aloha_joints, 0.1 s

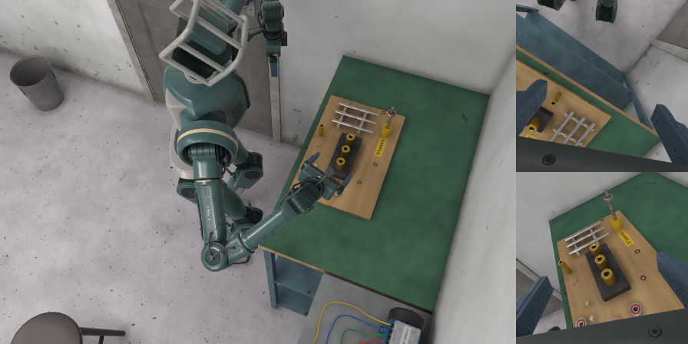R joints 6 63 12 123 -75 62 -21, 427 -242 264, 48 76 -44, 80 -58 -12, 110. L joints 137 48 -95 133 -47 91 -96, 248 148 320, 0 0 -100, 0 100 0, 110. Torso joints 422. Base. Camera 291 -1004 1601, -6 49 -87, 100 2 -6
[2.387, 0.833, -1.651, 2.321, -0.813, 1.588, -1.667, 1.00, 0.112, 1.106, 0.203, 2.151, -1.301, 1.082, -0.367, 1.00, 0.422, 0.000, 0.000, 0.000]

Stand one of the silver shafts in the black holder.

[2.387, 0.833, -1.651, 2.322, -0.814, 1.588, -1.667, 1.00, 0.135, 1.215, 0.085, 2.233, -1.577, 1.017, -0.057, 1.00, 0.422, 0.000, 0.000, 0.000]
